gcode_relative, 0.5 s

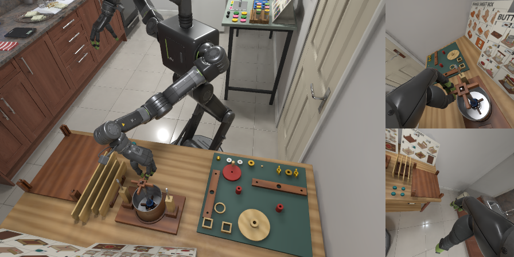R 273 -319 436, 0 0 -100, 100 0 0, 96, tips 15 -12 123, 21 106 124, 4 106 125, -13 107 122, -28 104 102. L 537 361 248, 11 11 -99, 68 -73 -1, 3, tips 15 -37 125, 24 -54 126, 7 -56 125, -10 -43 56, -22 -42 51. Base. Camera 696 861 1042, -42 -52 -74, -74 67 -4

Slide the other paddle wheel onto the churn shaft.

T2 G91 G1 X-0.2 Y-0.3 Z-8.4 A0.0 B0.0 C0.0 S0.5
